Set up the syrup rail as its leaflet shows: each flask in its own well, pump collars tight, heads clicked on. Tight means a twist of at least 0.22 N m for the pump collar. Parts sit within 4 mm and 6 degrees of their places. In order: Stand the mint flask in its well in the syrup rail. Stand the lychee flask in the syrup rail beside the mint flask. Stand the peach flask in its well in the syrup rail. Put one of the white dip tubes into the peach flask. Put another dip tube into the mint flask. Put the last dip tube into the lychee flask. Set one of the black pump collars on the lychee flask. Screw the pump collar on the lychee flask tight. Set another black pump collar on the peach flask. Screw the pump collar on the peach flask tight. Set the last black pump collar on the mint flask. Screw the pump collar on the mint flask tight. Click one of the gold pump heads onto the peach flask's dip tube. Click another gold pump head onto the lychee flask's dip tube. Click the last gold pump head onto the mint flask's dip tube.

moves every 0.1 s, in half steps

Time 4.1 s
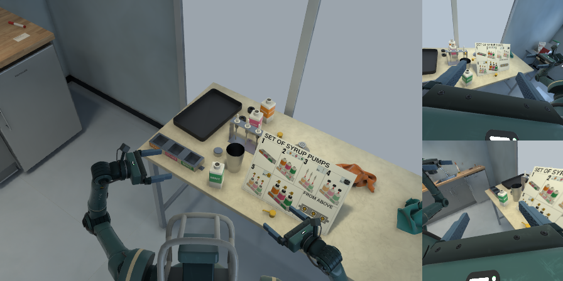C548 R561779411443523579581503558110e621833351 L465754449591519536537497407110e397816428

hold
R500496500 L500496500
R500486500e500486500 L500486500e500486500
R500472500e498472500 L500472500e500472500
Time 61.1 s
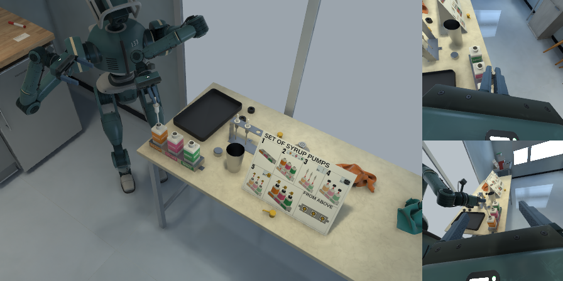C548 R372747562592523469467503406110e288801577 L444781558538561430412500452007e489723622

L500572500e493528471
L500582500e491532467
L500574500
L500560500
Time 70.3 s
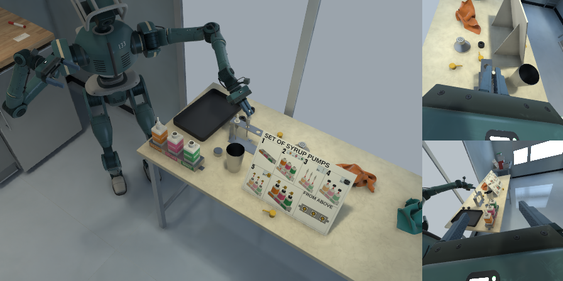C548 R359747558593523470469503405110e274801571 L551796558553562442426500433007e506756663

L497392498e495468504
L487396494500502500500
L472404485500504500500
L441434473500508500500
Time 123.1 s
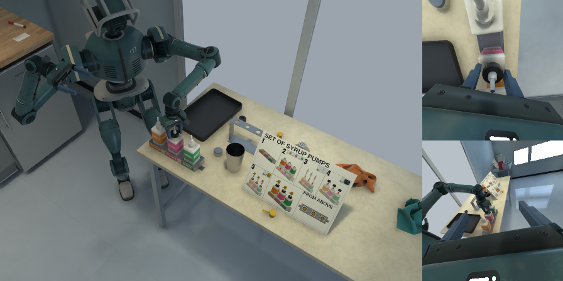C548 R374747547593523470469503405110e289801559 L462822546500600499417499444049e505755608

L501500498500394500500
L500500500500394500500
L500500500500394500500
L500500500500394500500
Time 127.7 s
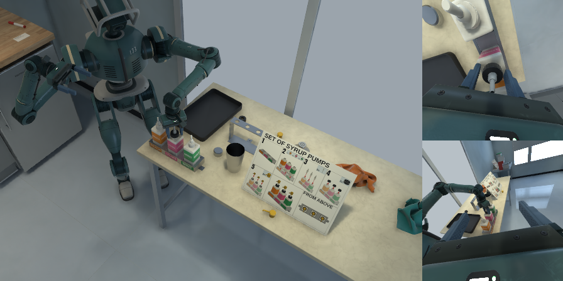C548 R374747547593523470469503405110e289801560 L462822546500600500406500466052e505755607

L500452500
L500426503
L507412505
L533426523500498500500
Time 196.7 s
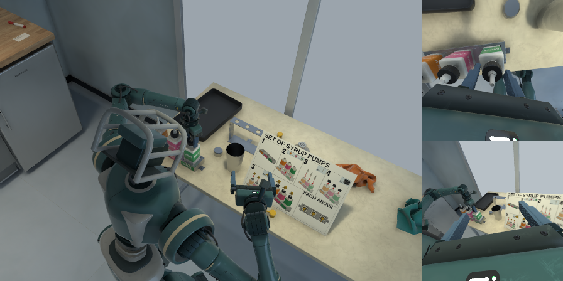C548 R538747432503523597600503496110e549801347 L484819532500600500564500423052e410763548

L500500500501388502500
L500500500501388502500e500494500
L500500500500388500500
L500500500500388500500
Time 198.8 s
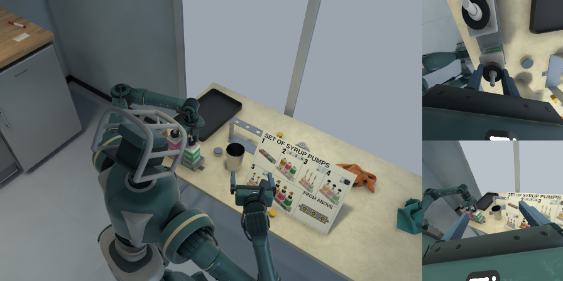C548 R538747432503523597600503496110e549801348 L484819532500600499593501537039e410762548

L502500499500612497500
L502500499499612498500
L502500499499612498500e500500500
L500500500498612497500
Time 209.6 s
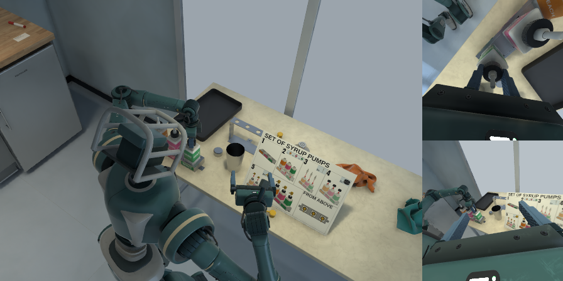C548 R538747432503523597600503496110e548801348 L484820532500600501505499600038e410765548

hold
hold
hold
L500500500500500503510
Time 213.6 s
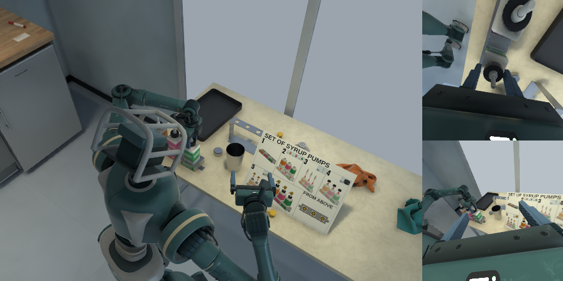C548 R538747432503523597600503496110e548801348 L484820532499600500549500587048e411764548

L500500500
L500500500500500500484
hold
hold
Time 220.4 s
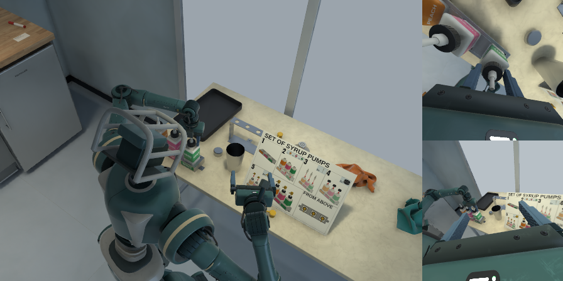C548 R538747432503523597600503496110e549801347 L484821532499600500600501492048e411764548

L500500500500394500500e497494500
L500500500501394502500
L500500500501396502500
L498500501503418500500
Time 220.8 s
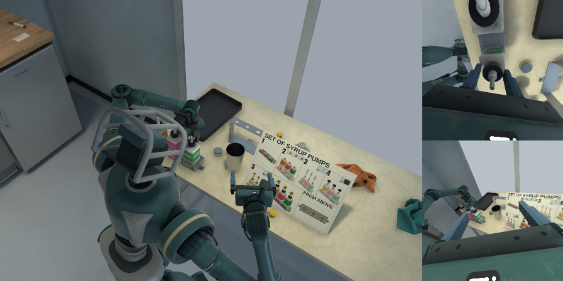C548 R538747432503523597600503496110e549801347 L484821531499600500578501562048e411763548

L498500504502450499500
L500500503500476500500
L500500500500492500500
hold
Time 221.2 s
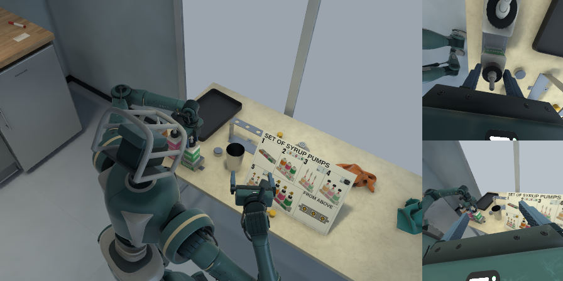C548 R538747432503523597600503496110e549801347 L484821532500600500567500574048e410764548

L500500500500500500484
hold
hold
hold
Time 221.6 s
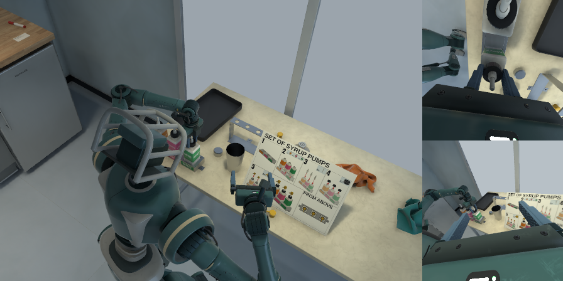C548 R538747432503523597600503496110e549801347 L484821532500600500567500574039e410764548

L500500500500504500500
L500500500500538500500
L500500500500582500500
L500500500500606500500e500496500
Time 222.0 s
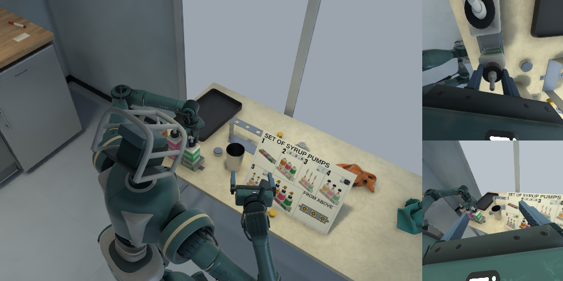C548 R538747432503523597600503496110e549801347 L484821532500600500585500552039e410764548

L500500500499612498500
L500500500500602500500
L499500498498586501500
L499500498498578501500
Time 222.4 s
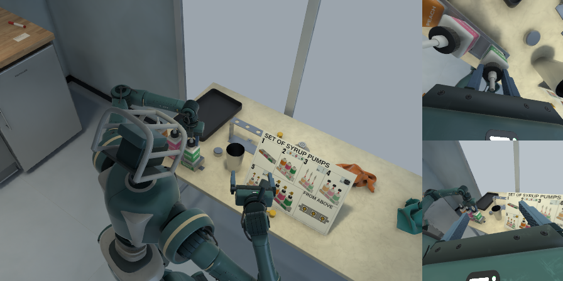C548 R538747432503523597600503496110e549801348 L484821532500600501597500474039e410764548

L499500498498576501500
L499500498498576501500e500496500
L500500500497576500500
L500500500498574501500
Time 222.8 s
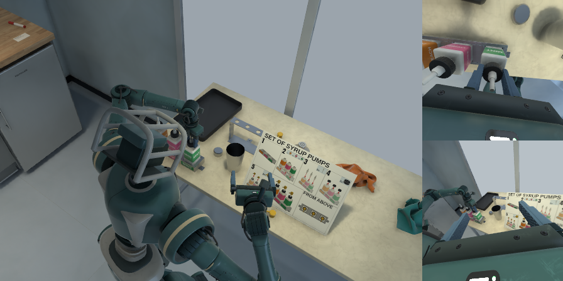C548 R538747432503523597600503496110e549801348 L484821532500600500569500428039e410764548

L500500500500494500500
hold
hold
hold
hold
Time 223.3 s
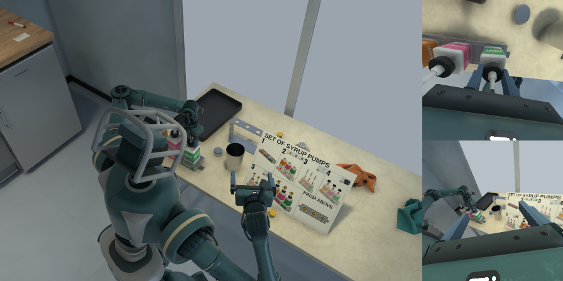C548 R538747432503523597600503496110e549801347 L484821532501600500574499433039e410764548

L498500501500498500513
hold
L500500500
hold
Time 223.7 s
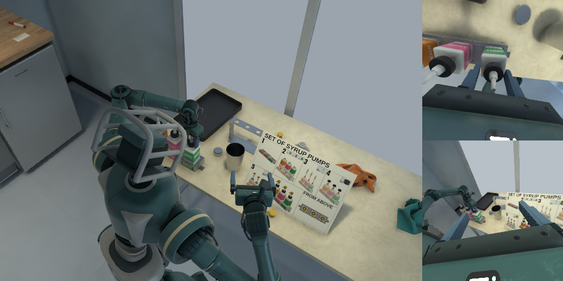C548 R538747432503523597600503496110e549801348 L484821532501600500575499434052e410764548

L502498499
L500480500
L500454500
L501430502500502500500
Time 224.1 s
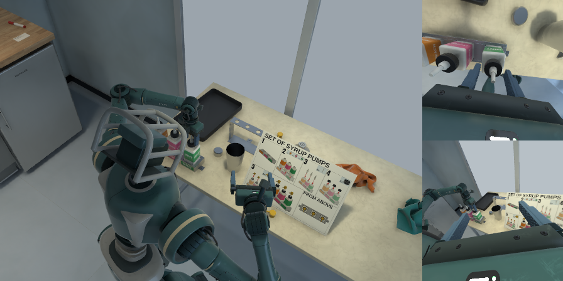C548 R538747432503523597600503496110e549801348 L484815532501600500575499434052e410763548

L501416504500508500500
L503426523500520500500e503470498
L505446545500532500500
L507468561500536500500
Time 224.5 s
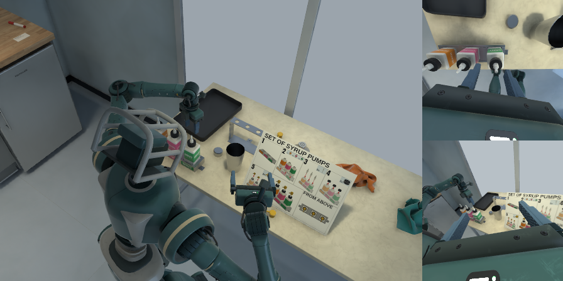C548 R538747432503523597600503496110e549801348 L484801537501600500565500424052e410757547

L508480568500538500500
L508488571502538499500
L506490572502540499500
L506492572500540500500
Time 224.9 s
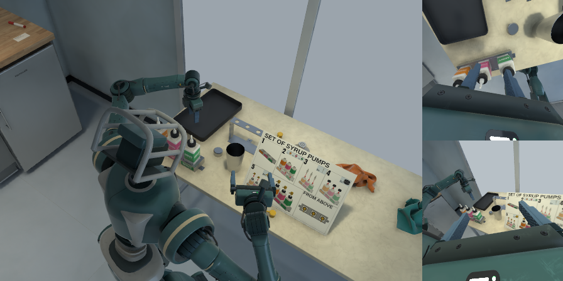C548 R538747432503523597600503496110e549801348 L486798554501600500538500407052e412757547

L508492571500538500500
L508494565502534499500
L506494556503530500500
L505496542503524500500
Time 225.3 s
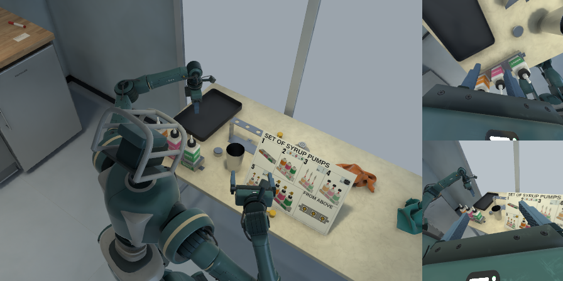C548 R538747432503523597600503496110e549801348 L488796567501600500515500401052e416757548

L502498529500516500500
L501498514500508500500
hold
hold
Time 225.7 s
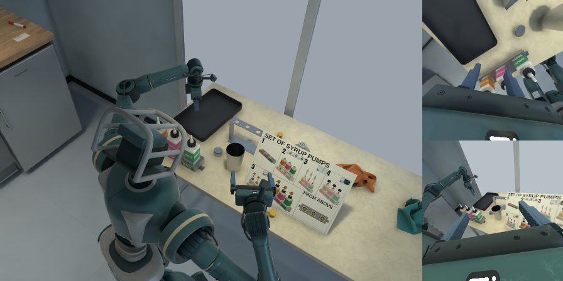C548 R538747432503523597600503496110e549801348 L488796569501600500509500400052e418757547

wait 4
L502500499
hold
hold
hold
B501500498
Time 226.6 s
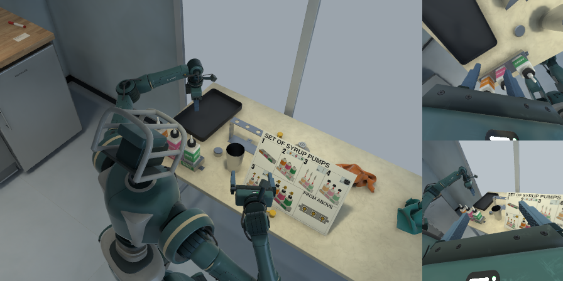C548 R538747432503523597600503496110e549801348 L489796569501600500510500400052e418757547

B505500489
B511500475
B517501461
B522501449
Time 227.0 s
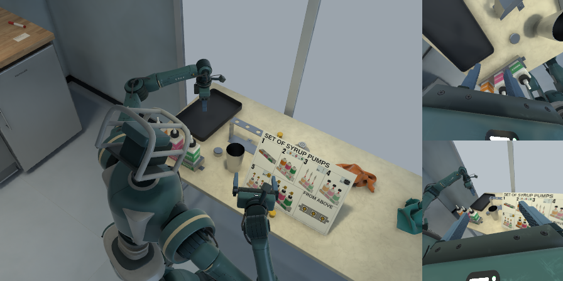C548 R541747429509523597599503490110e547801343 L501796568501600500503500400052e429757552

B527500438
B530500430
B532500427
B532500426
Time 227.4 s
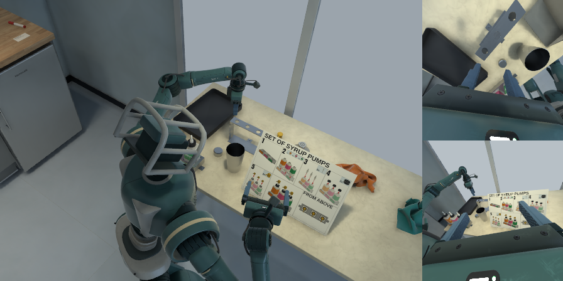C548 R552747416528523593595503470110e540801332 L540796561501600500483500401052e466757559

B531499428
B528500434
B525500443
B520500453
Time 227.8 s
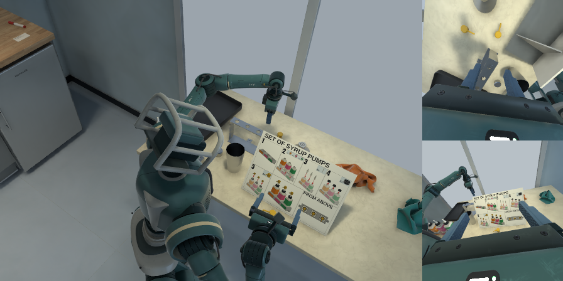C548 R559747402546523586588503452110e530801322 L576796546500600500464500407052e503757559

L499500502 B515500465
B508500480
hold
hold
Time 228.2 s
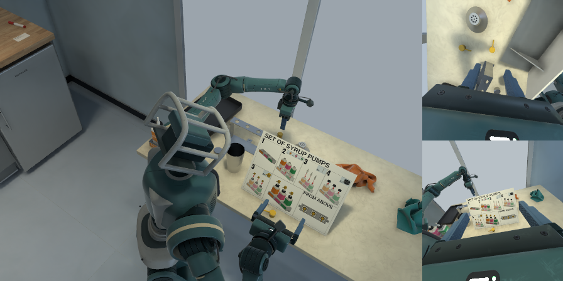C548 R561747397552523582584503446110e526801318 L588796539500600500457500410052e516757557

hold
hold
hold
hold
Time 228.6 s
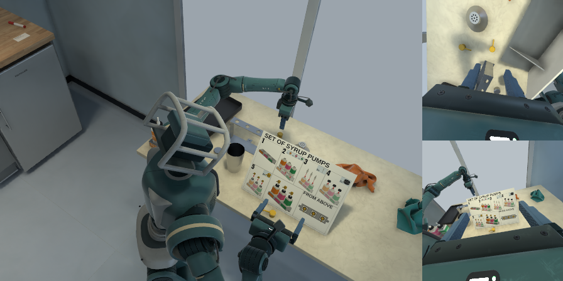C548 R560747397552523582584503446110e526801318 L588796540501600500458500409052e516757557

L500522500500500500495
L500546500500498500500
L499568502
L499584502500498500500
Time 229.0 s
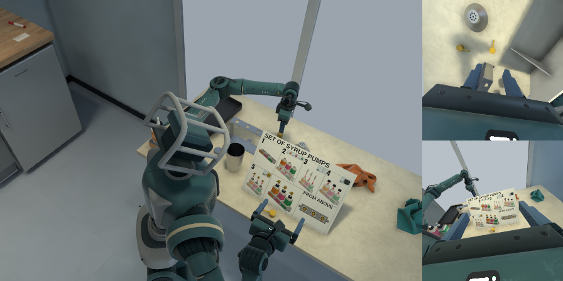C548 R560747397552523582584503446110e527801318 L588804540501600500458500409047e515760558

L499596502500496500500
L501600503500496500500
L499602504500496500500
L499598502
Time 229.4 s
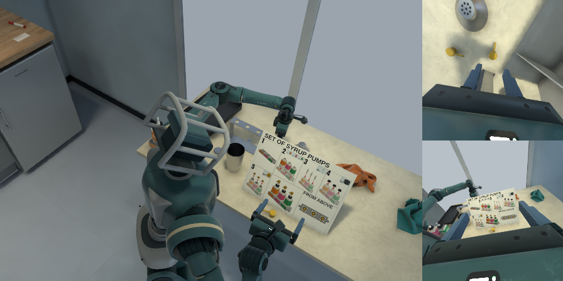C548 R560747397552523582584503446110e527801318 L588826540500600500461500408047e515768559

L499588502500498500500
L499576502500498500500
L500556500500498500500
L500536500
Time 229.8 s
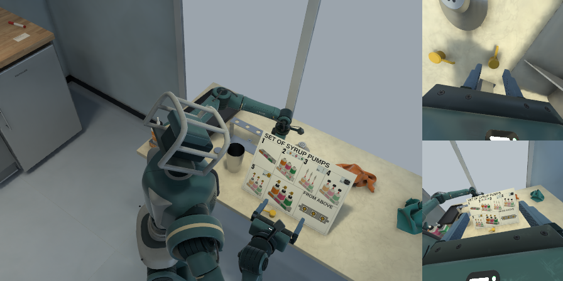C548 R560747397552523582584503446110e527801318 L588841541500600500462500407047e515774558

L502516501
L500506500
hold
hold
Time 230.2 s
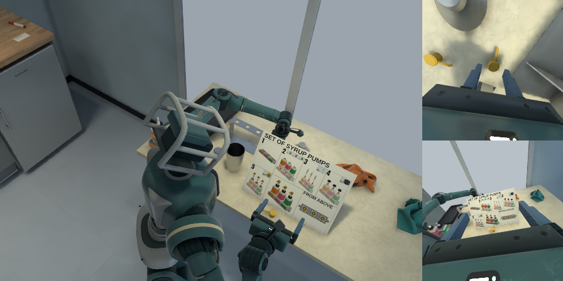C548 R560747397552523582584503446110e527801318 L588844540500600500462500407047e516775557

L498516499502498501500
L497532497502496501500
L497542497e508508495
L499540497500498500500
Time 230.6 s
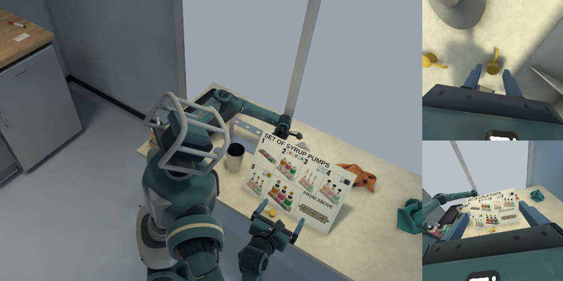C548 R560747397552523582584503446110e527801318 L587850540500600501464500407047e516777557

L501532498
L500526500
L500514500
L500506500
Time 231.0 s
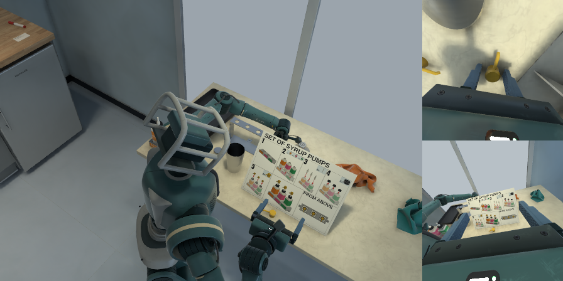C548 R560747397552523582584503446110e527801318 L587856540500600500464500407047e517779556

L500500500
L500500500500500500473
hold
hold
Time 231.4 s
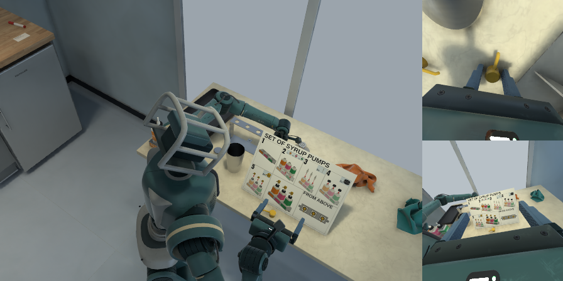C548 R560747397552523582584503446110e527801318 L587856540500600500464500407036e517779556

hold
hold
hold
hold
L500500500500500500491
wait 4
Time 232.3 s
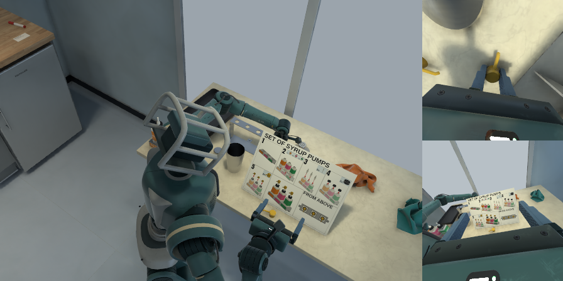C548 R560747397552523582584503446110e527801318 L587856540500600500464500407027e517779556

L499476502
L497450501
L496424500500498500500
L489408500500498500500
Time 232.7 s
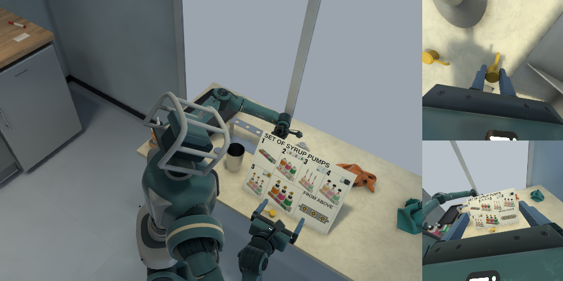C548 R560747397552523582584503446110e527801318 L587844540500600501465501406027e515775558

L486396503500498500500
L484394502500498500500
L484394502499498502500
L484396502499498502500
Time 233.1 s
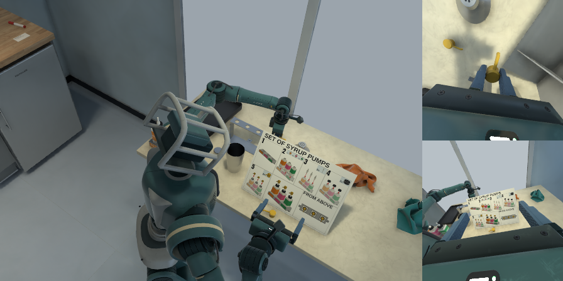C548 R560747397552523582584503446110e527801318 L584824541500600501466501406027e511767561

L484406502500498500500
L487420501500498500500
L490442503
L495462502
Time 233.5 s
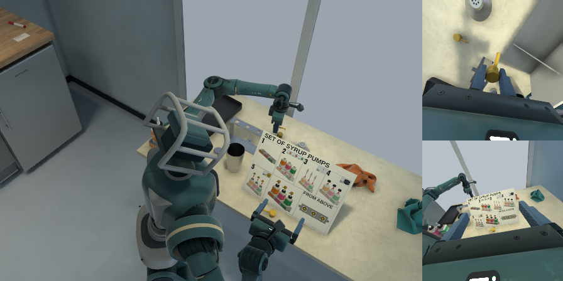C548 R560747397552523582584503446110e527801318 L580805541500600501467501405027e509762562

L497482501
hold
hold
hold
B499500503
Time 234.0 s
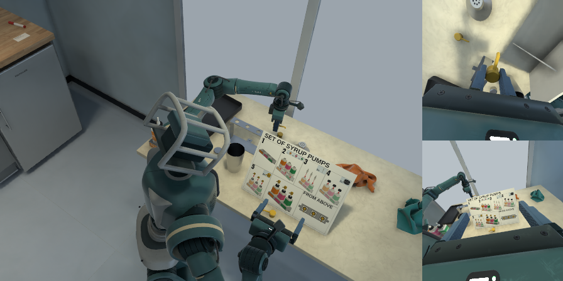C548 R560747397552523582584503446110e527801318 L580804541500600501468501405027e509761562

B498499511
B497499522
B495499534
B493498545
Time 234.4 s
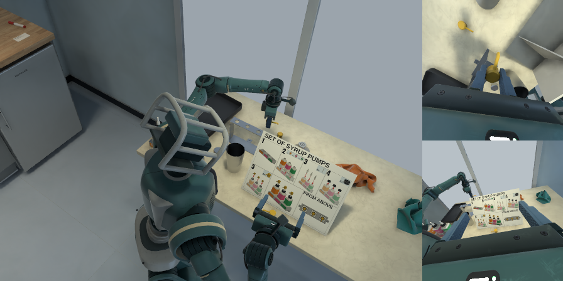C548 R562747403546523586588503453110e532801321 L570804549500600501475501403027e500761563

B491497555
B490496562
B489496569
B488496574
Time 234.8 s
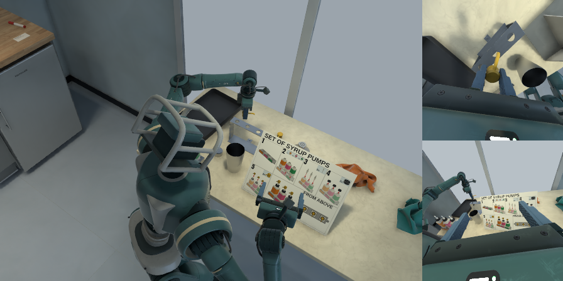C548 R562747419528523593595503470110e548801332 L542804563500600501494501400027e472761564

B488496577
B488496579
B488496579
B488496576
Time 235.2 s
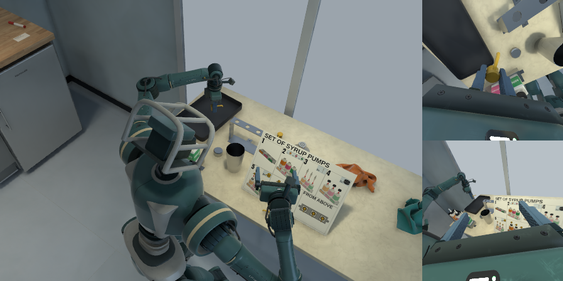C548 R558747438506523597600503494110e565801350 L505804574500600501517501402027e437761558

B489496572
B490496566
B491497559
B492498550
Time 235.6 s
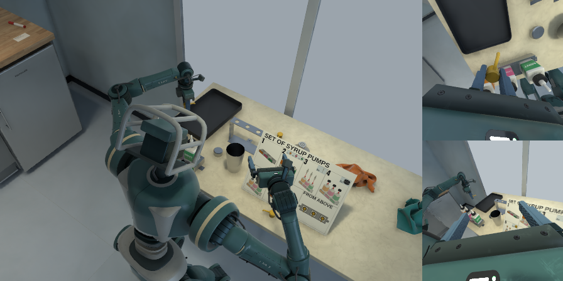C548 R552747452487523596599503513110e575801368 L474804575500600501536501407027e409761546

B494498540
B496498528
B497499517
hold
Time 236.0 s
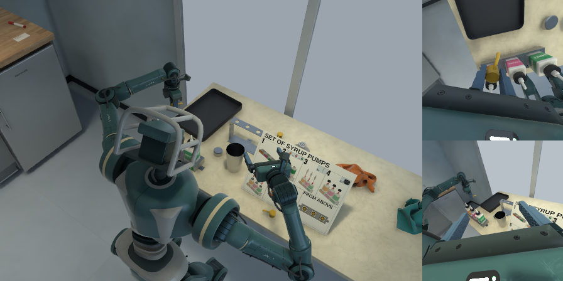C548 R549747457480523595598503520110e579801377 L462804574500600501543501409027e397761539

hold
hold
hold
hold
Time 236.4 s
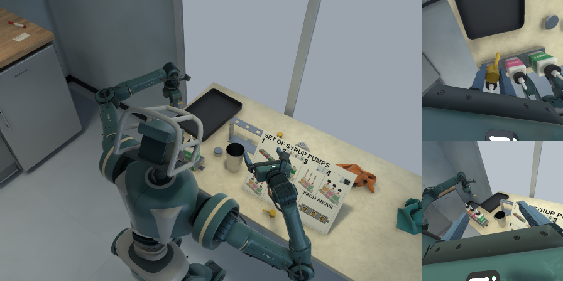C548 R548747457480523595598503520110e579801377 L462804574499600500543501410027e397761539

L497500499500506500500
L496498497500512500500
L496498495500518500500
L494498496500524500500
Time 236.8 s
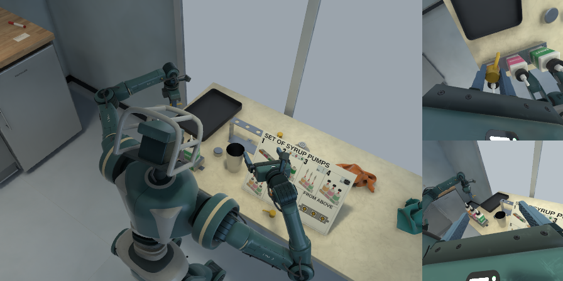C548 R548747457480523595598503520110e579801377 L461804573500600501533501406027e396761538

L493496494500530500500
L490496493500534500500
L490496493499536498500
L490496493497538499500
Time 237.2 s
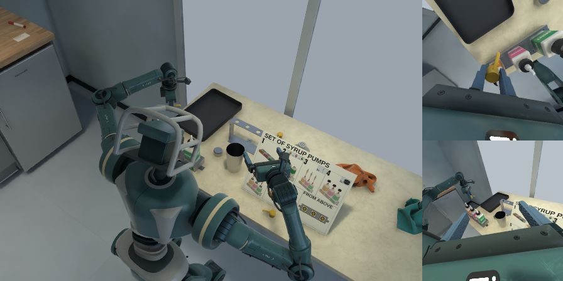C548 R548747457480523595598503520110e579801377 L459803572500600501508501400027e394762538

L489496492498538501500
L489496492500538500500
L490496493500538500500
L492496493500538500500
